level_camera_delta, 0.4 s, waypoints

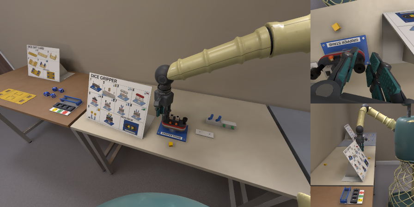R 41 473 466, 0 100 0, -71 0 71, 29. Base. Camera 606, 0 65 76, 100 0 0

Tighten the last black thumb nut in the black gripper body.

R510501494499422500500 B500500500
